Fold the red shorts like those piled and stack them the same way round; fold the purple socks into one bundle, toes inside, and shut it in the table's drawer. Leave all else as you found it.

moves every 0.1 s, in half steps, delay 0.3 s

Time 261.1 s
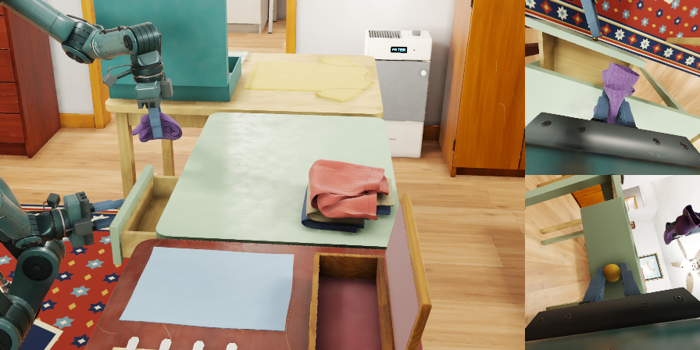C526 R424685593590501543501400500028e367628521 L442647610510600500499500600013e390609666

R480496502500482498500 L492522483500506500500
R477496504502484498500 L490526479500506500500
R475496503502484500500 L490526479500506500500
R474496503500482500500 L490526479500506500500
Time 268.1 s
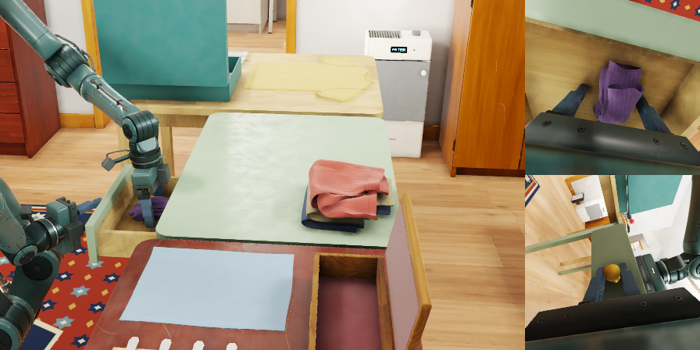C526 R411685595565501576501400500028e373623512 L439692598509600499510500599088e383619650

hold
L498488500
L498474500500500500503
L496452502e510492523
L494432503500500500507
L491418505
L491412507500500500506
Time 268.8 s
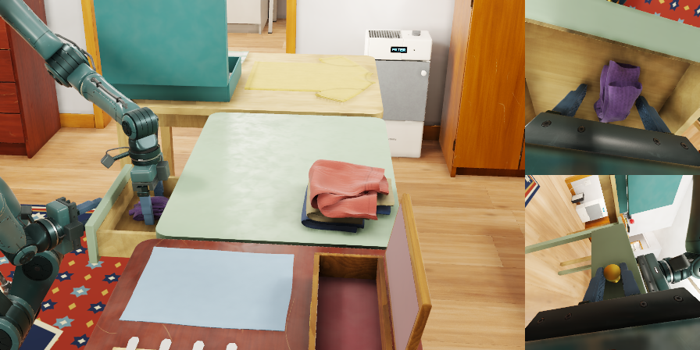C526 R411685595565501576501400500028e373623512 L439690598509600499510500599090e383619651

L492412521
L490416535502500500506
L491428547
L492440551
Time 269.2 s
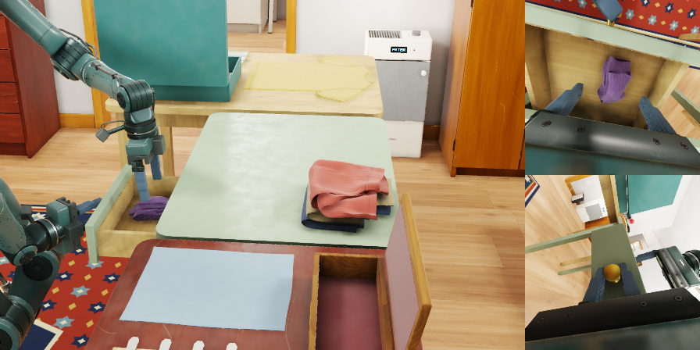C526 R411685595565501576501400500028e373623512 L437673599509600499510501599103e385616658

L496458542
L497476526
L499490512
hold
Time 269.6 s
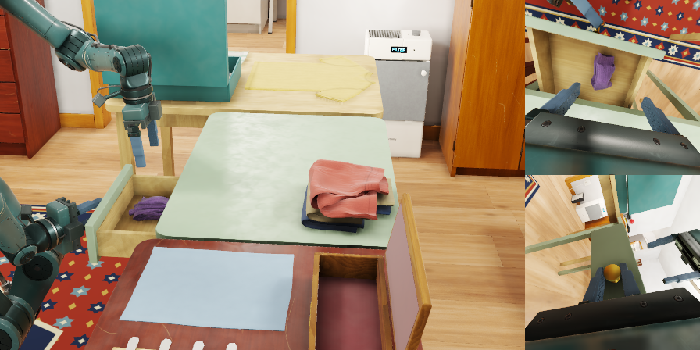C526 R411685595565500576501400500028e373623512 L436657608509600499510500599109e386613668

hold
hold
R496496498500500498500
R502496496500504498500
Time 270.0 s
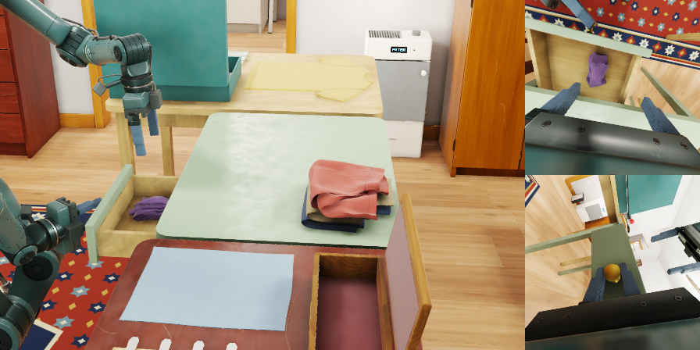C526 R411685595565500576501400500028e373623512 L435654612509600499510500599109e385612670

R511496495500508498500
R523496494500514500500
R537496492500520500500
R545496493502524498500
R549496491502526498500
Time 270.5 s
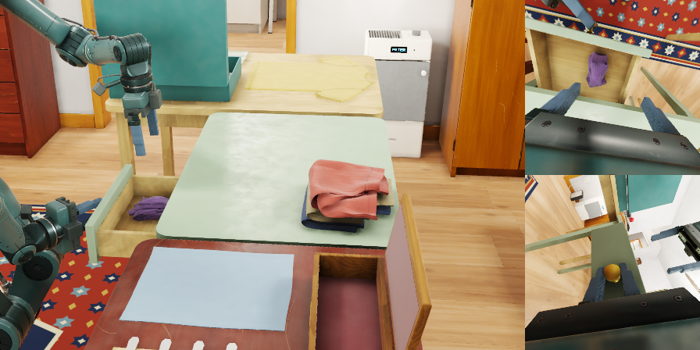C526 R411685595567501574501400500028e372623512 L435653612509600499510500599109e385612670

R551496491500526498500
R553496492500524500500
R555496492500522500500
R555496492502520498500
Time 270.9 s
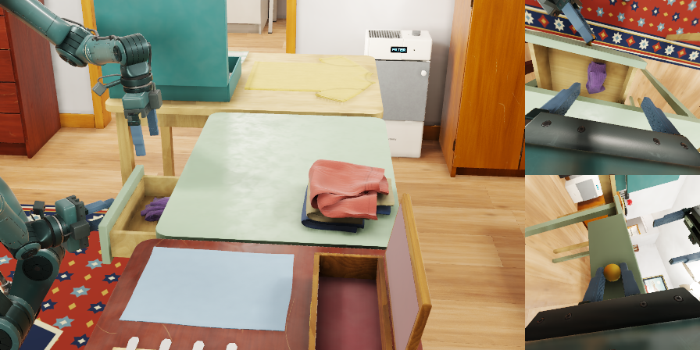C526 R420685594578501563501400500028e370625515 L435654612509600499510500599109e385612670

R555496494502516498500e513498528
R555496494e520494524
R555496494
R553498496
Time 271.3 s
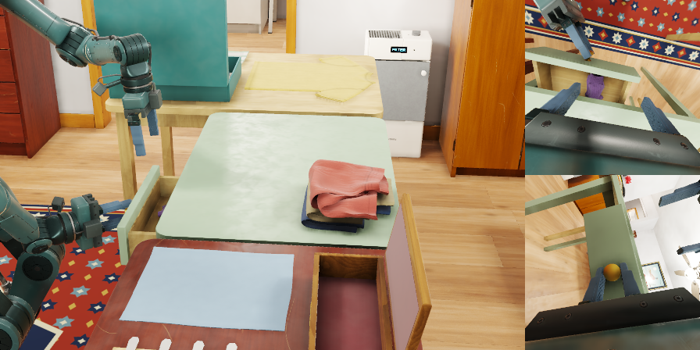C526 R431685592587500550501400500028e371626520 L435654612509600499510500599109e385612670

R551498495
R547498495
R545498495
R543498497
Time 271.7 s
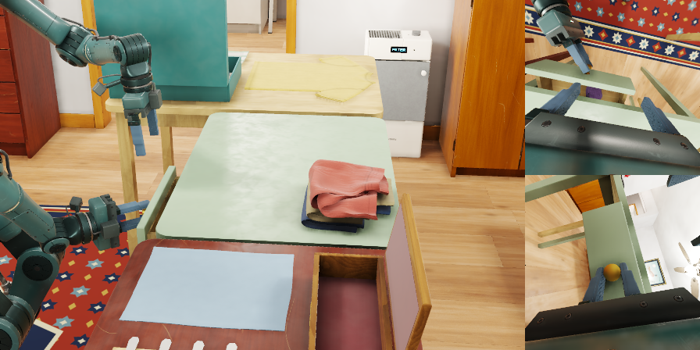C526 R439685591587500549500400499028e373625523 L435654612509600499510500599109e385612670

R541498496
R537498496498502500500
R534498498
R530498497
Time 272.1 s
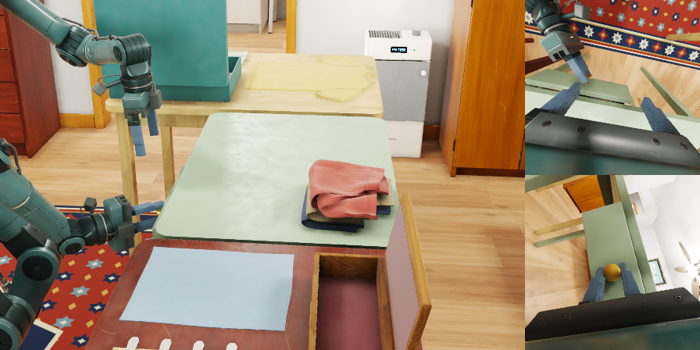C526 R447685590587500549500400499028e376624527 L435654612509600499510500599109e385612670

R526498499
R522498498
R520498498
R518498500
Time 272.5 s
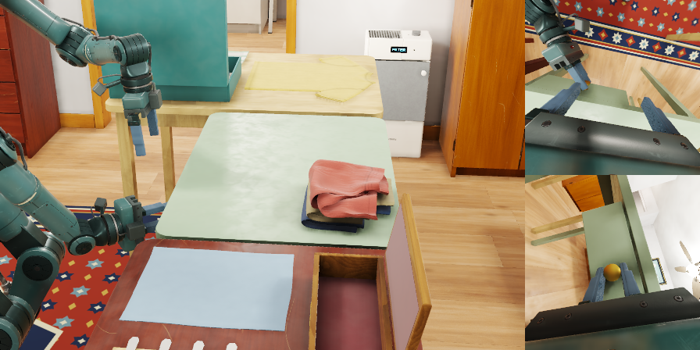C526 R453685590587500549500400499028e377623531 L435654612509600499510500599109e385612670

R516498500
R514498499
R512498499
hold
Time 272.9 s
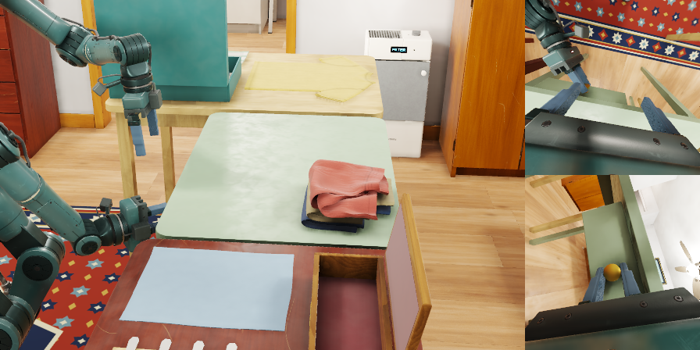C526 R455685589587500549500400499028e378623533 L435654612509600499510500599109e385612670

R508498501
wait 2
R504498500
R500498500500500500514
hold
R498500500
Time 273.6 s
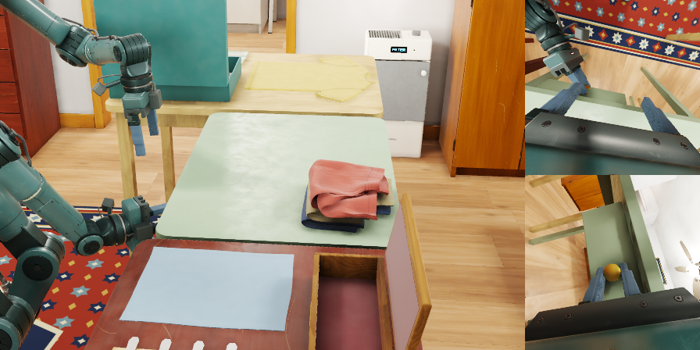C526 R456685589587500549500400499028e378623534 L435654612509600499510500599109e385612670

R498504498
R498504498
R489502493
R477502488498500500503
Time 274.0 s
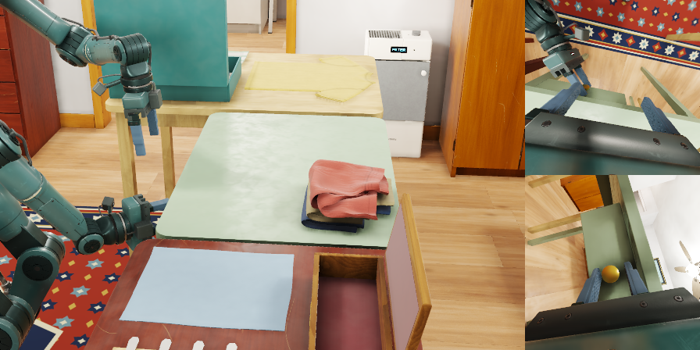C526 R456685590587500549500400499042e378623534 L435653612509600499510500599109e385612670

R466502478
R456500475500500500516
R447500466
R442500458502500500532
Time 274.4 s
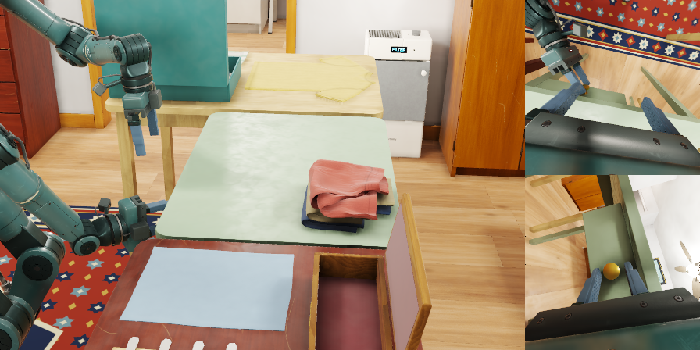C526 R453685588587500549500400500045e377623527 L435654612509600499510500599109e385612670

R439500449
R437500445500500500540
R445500446500500500532
R455500453
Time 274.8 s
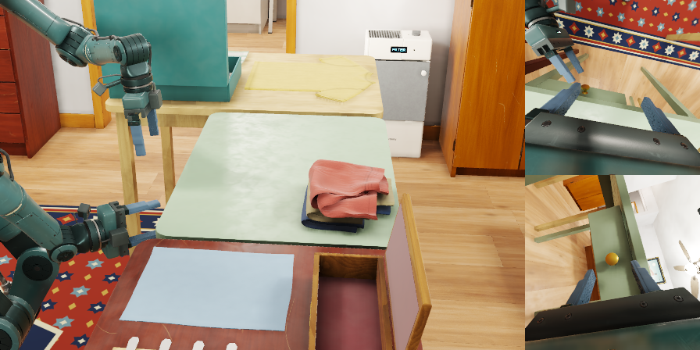C526 R443685581587500549500400500068e375623517 L435654612509600499510500599109e385612670

R465500466
R478500478e498494484
R489500489
hold
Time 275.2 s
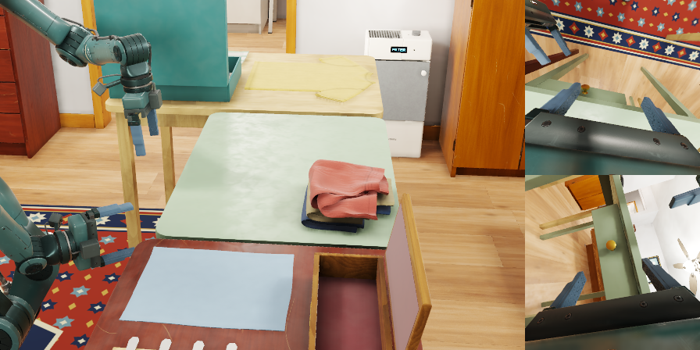C526 R431685570587501549501400500104e370622505 L435654612509600499510500599109e385612670

hold
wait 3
R502504498
hold
hold
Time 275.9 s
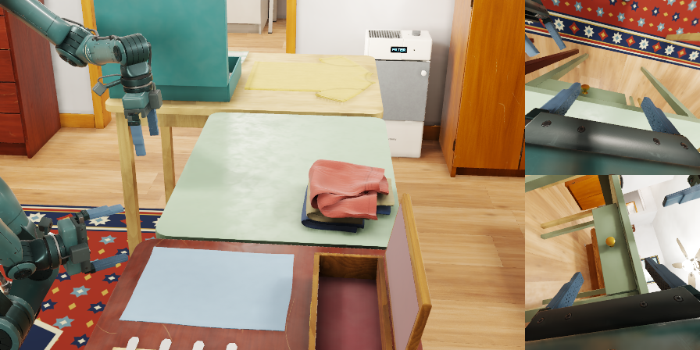C526 R428685567587500549500400500109e369621503 L435654612509600499510500599109e385612670

hold
hold
hold
hold
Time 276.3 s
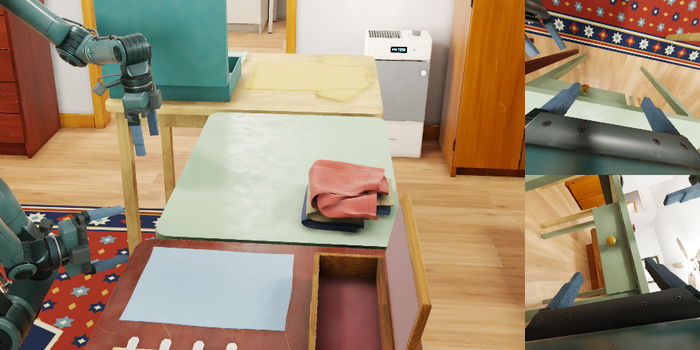C526 R428686566587500549500400499109e369621503 L435654612509600499510500599109e385612670

hold
hold
hold
hold
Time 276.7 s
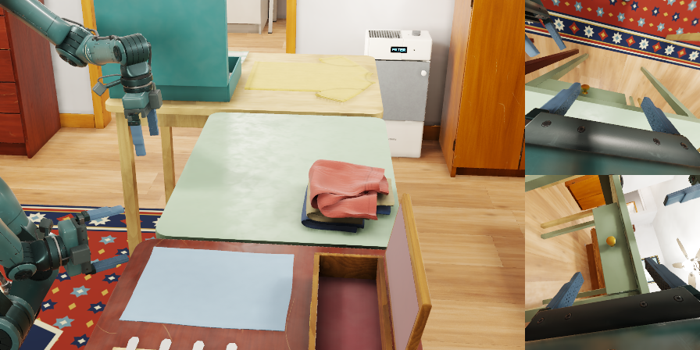C526 R428686566587500549500400499109e369621503 L435654612509600499510500599109e385612670

hold
hold
hold
hold
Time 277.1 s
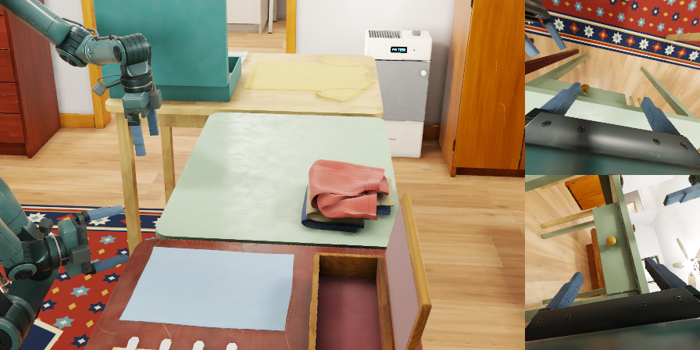C526 R428686566587500549500400499109e369621503 L435654612509600499510500599109e385612670

done
